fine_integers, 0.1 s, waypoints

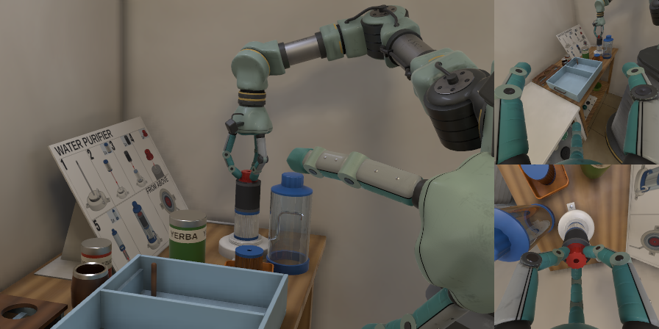R 117 -714 185, 0 0 -100, 6 -100 0, 26, tips 0 -20 146, 18 9 146, -19 11 147. L 468 70 355, -13 -95 -28, -94 3 34, 142, tips 0 82 147, 71 -41 147, -71 -41 147. Base. Camera 781 390 498, -50 -84 -22, -86 50 4
11730,-71388,18452,31370,868,45,2570,0,-2019,14620,1848,934,14608,-1888,1060,14660,46764,7010,35525,14999,-11978,7422,14210,0,8202,14656,7111,-4103,14652,-7110,-4104,14652,0,0,0

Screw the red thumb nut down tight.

11762,-71411,18484,29253,-11402,19,1121,0,381,13318,-1052,-567,12606,1113,-643,12559,46816,7026,35499,14994,-11980,7433,14210,0,8202,14656,7111,-4103,14652,-7111,-4105,14652,-3,7,8
